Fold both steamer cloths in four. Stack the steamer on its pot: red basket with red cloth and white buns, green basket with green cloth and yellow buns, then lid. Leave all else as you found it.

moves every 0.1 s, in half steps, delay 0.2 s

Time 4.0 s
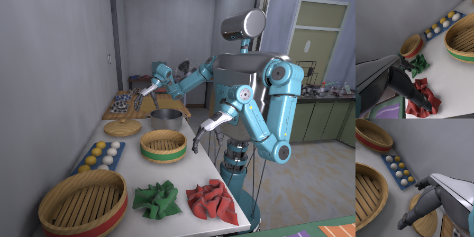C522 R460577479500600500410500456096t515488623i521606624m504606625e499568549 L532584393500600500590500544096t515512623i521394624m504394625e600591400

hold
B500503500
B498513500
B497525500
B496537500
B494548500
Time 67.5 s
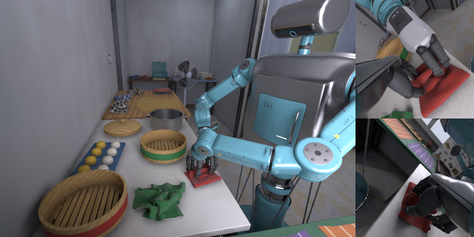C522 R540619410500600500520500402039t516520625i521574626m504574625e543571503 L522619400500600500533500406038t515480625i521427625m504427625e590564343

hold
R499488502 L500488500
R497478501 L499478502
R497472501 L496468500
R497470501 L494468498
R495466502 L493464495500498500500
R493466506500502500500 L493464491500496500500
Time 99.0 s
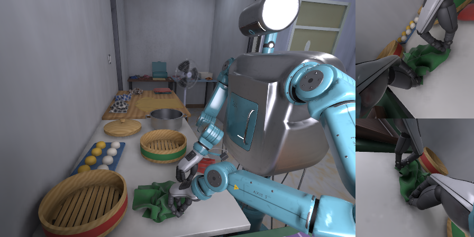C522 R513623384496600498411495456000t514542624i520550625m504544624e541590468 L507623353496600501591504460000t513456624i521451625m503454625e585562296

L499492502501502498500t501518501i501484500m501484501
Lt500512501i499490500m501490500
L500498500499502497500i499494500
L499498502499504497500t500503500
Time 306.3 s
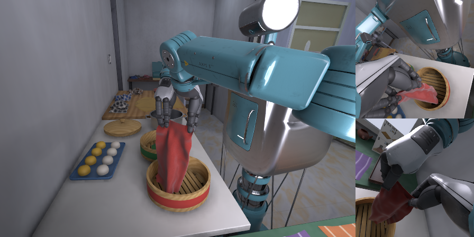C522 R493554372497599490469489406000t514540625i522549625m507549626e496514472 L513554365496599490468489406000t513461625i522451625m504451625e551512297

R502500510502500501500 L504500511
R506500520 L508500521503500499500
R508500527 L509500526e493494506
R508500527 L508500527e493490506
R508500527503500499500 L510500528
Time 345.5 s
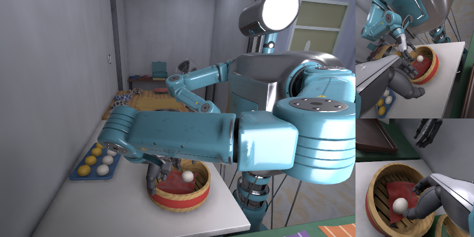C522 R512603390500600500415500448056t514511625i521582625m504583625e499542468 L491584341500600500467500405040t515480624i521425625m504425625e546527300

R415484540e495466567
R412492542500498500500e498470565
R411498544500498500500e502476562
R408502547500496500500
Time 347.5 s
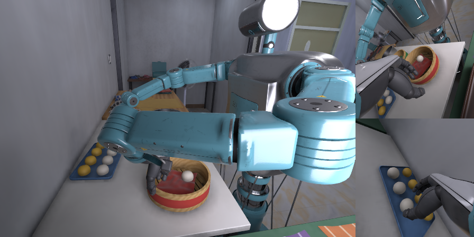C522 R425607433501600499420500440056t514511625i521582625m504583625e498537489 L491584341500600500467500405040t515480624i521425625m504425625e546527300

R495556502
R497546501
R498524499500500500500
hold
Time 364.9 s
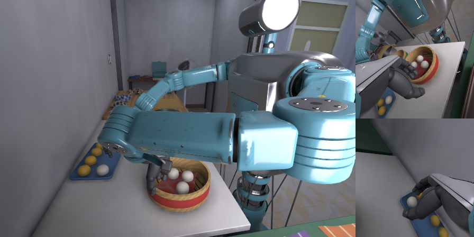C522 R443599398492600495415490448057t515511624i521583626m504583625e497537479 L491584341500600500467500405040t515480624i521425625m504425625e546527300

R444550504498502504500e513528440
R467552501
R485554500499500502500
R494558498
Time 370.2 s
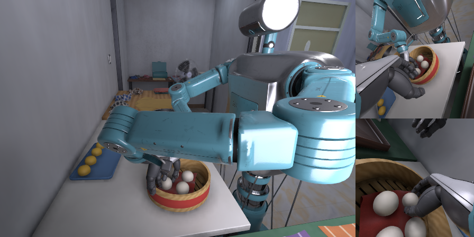C522 R494617379490599494415488448039t516519625i521574626m504573625e503553465 L491584341500600500467500405040t515480624i521425625m504425625e546527300

Rt500502500i500498500
Rt500499500i500501500
Rm500501500
Rt500498500i500502500m500502500
Rt500498500i500503500m500503500
Rt500497500i500503500m500504500
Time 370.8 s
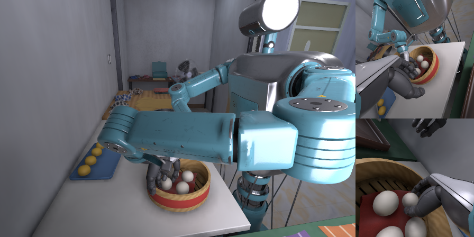C522 R494617379490599493415488448041t516518625i522574626m504573625e504553465 L491584341500600500467500405040t515480624i521425625m504425625e546527300

Rt500494500i500507500m500506500
Rt500496500i500505500m500505500
hold
hold
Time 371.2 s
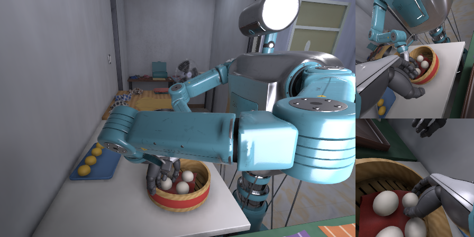C522 R494616379490599493415488448048t515515625i522578626m504578625e504553465 L491584341500600500467500405040t515480624i521425625m504425625e546527300

R500492500
R500476500
R500464500 L499502502
R502460501 L501502503
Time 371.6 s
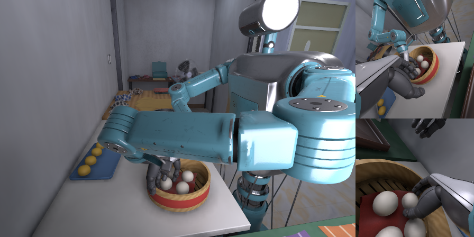C522 R494615379490599493415488448054t515512625i522582626m504581625e503552465 L491584341500600500467500405040t515480624i521425625m504425625e546527300

R502462501 L502502505
R502466501 L502504505
R500470504500498500500e491478505 L501506507
R504474511500494500500 L501506507
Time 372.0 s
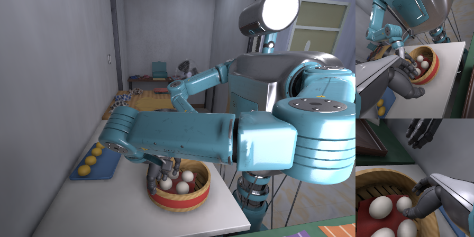C522 R494608379490599493415488448054t515512625i522582626m504581625e502549466 L491585342500600500467500405040t515480624i521425625m504425625e546527300

R508476521503488499500 L504508511
R513476530503480497500 L504512515
R517478540504474495500 L505516518
R522482551504468495500 L506518520
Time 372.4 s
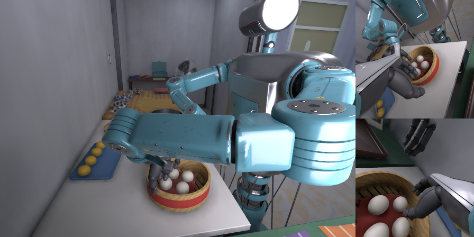C522 R495602382490599494419488443054t515512625i522582626m504581625e500545469 L492586343500600500467500405040t515480624i521425625m504425625e546528300

R526486555505464493500 L508520521
R529490554504464495500e496466566 L508520521
R532496551504466495500 L508522523
R534502552506466496500 L508526523e496506505
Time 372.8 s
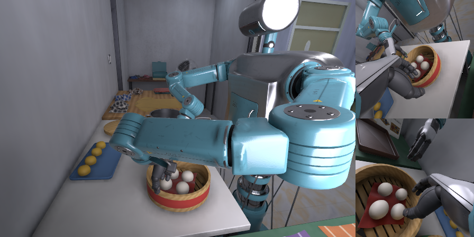C522 R500598393495600495434493425054t515512625i522582626m504581625e498540481 L493590348500600500467500405040t515480624i521425625m504425625e546530301

R539506552506466496500 L507528525
R541510551506466496500 L508528523
R537516545506470496500 L506530520
R531518535503478497500 L504530515
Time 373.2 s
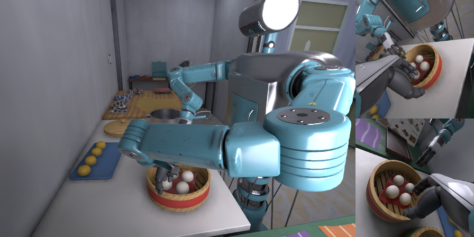C522 R508599403498600497454497411054t515512625i522582626m504581625e499534493 L495596352500600500467500405040t515480624i521425625m504425625e545531302

R520520524503486497500 L504532511
R511520514503492499500 L502530505
R505524504 L501532503
R500532500 L500534500
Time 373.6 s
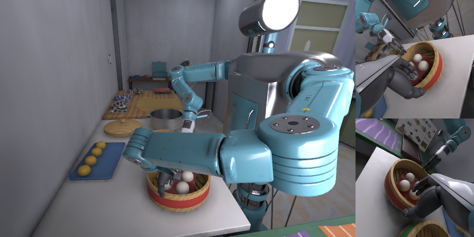C522 R514602410500600500467500405054t515512625i522582626m504581625e501533500 L496602355500600500467500405040t515480624i521425625m504425625e545535303

R500536500 L500536500
R500538500 L500536500
R500530500e502516496 L500528500e495508507
R500516500 L500514500
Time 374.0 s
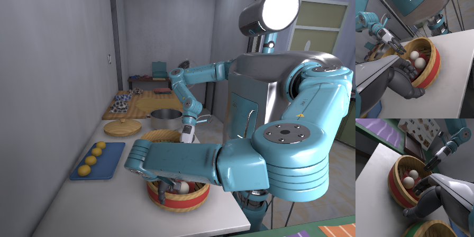C522 R514609410500600500468500405054t515512625i522582626m504581625e501537500 L496609355500600500467500405040t515480624i521425625m504425625e544538304

hold
R500500500
L500500500
Rt500504500i500497500m500497500 Lt500496500i500502500m500503500
Rt500507500i500495500m500495500 Lt500494500i500504500m500505500
Rm500495500 Lt500494500m500505500
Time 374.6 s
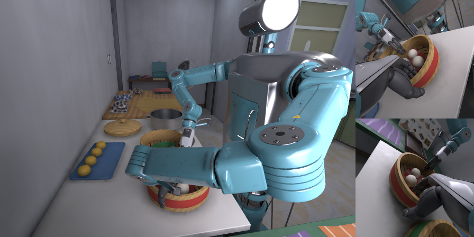C522 R514612410500600500468500405054t515512625i522582626m504581625e502540500 L496612355500600500467500405040t515480624i521425625m504425625e544539305

Rt500505500i500494500m500495500 Lt500495500i500504500m500505500
Rt500504500i500493500m500495500 Lt500496500i500504500m500505500
Rt500505500i500493500m500495500 Lt500496500i500504500m500505500
Rt500505500i500493500m500495500 Lt500496500i500504500m500506500
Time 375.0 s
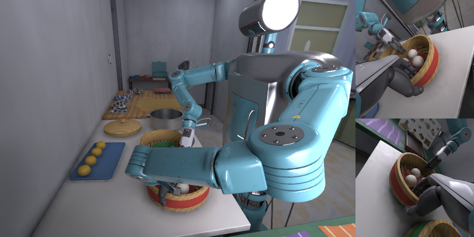C522 R514612410500600500468500405041t516519625i522575626m504575625e502540500 L496612355500600500467500405028t515474624i521430625m504432626e544539305

Rt500506500i500493500m500495500 Lt500496500i500504500m500506500
Rt500506500i500493500m500495500 Lt500496500i500504500m500506500
Rt499506500i500493500m500495500 Lt500496500i500504500m500506500
Rt499506500i500493500m500495500 Lt500496500i500504500m500506500
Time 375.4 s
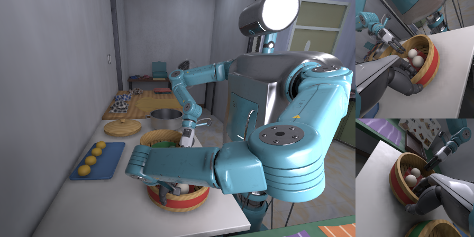C522 R514612410500600500468500405027t516525625i522566626m504569625e502540500 L496612355500600500467500405017t515469624i521435625m504439626e544539305

Rt500506500i500493500m500495500 Lt500496500i500504501m500506500
Rt500506499i500492499m500495499 Lt500495500i500504500m500501499
Rt500506499i500492499m500495499 Lt500495500i500505500m500499499
Rt500506500i499498499m500495500 Lt500499500i500506500
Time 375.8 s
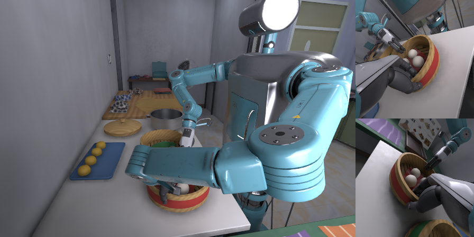C522 R514612410500600500468500405013t515532625i522558626m504563626e502540500 L496612356500600500467500405008t515465625i521440626m504444626e544539305

Rt500504500m500496500 Lt500501500i500505500
Rt500499500m500496500 Lt500496499i500503499m500503499
Rm500495500 Lt501487496i499507497m500505498
Rt500504499i500496499m500499500 Lt502479492i499511494m500507497
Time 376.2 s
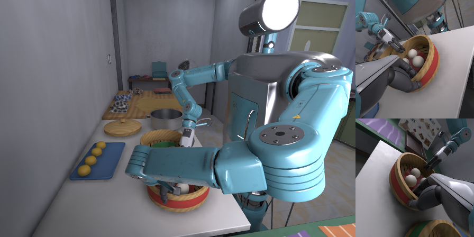C522 R514612410500600500468500405005t515537625i521557626m504557625e502540500 L496612356500600500467500405005t515463625i521444626m504442625e544539305

Rt501513496i500492497m500498498 Lt502479492i499513494m501507497
Rt502520493i499487495m500496497 Lt502480492i499514494m501508497
Rt502521492i499486494m500494497
Li499513495
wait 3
R500484500 L500486500
R500470500 L500470500
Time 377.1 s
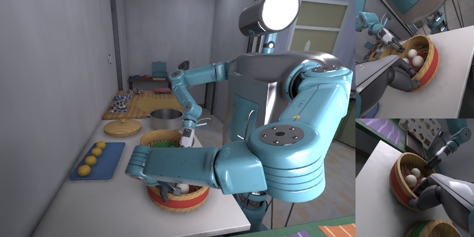C522 R514612410500600500468500405001t515539624i521555625m504556625e502540500 L496612355500600500467500405001t515460624i521444625m504443625e544539305

R500460500 L500460500
R501458498 L500458500
R501456498 L500456500
R500454500 L500454500
